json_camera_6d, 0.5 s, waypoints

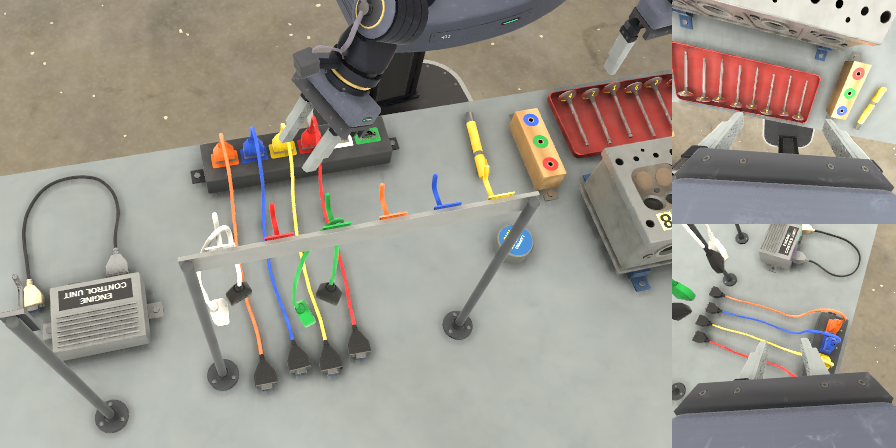R -48 -102 933, -50 64 58, -60 -74 31, 45. L 471 -256 1048, -5 46 88, -94 28 -21, 110. Camera 953, 5 -47 -88
{"right": {"position": [-0.048, -0.102, 0.933], "rotation": [-0.627, 0.188, -0.756, -0.596, -0.741, 0.310], "gripper": 0.045}, "left": {"position": [0.471, -0.256, 1.048], "rotation": [0.347, 0.839, -0.418, -0.936, 0.285, -0.206], "gripper": 0.110}}

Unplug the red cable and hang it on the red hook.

{"right": {"position": [0.011, -0.171, 0.993], "rotation": [-0.764, -0.065, -0.642, -0.287, -0.857, 0.428], "gripper": 0.042}, "left": {"position": [0.471, -0.256, 1.048], "rotation": [0.348, 0.839, -0.420, -0.936, 0.284, -0.207], "gripper": 0.110}}
